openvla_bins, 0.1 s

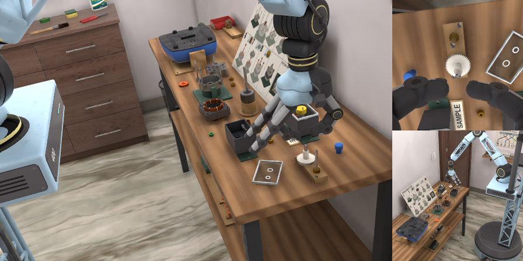R 253 13 936, 17 84 51, -98 18 2, 20, tips 0 -23 157, 30 125 157, 0 21 160, -30 125 157. Camera 615, -16 -84 -51

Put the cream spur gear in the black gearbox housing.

129 132 131 128 129 129 33 128 128 128 128 128 128 128 128 128 128 128 128
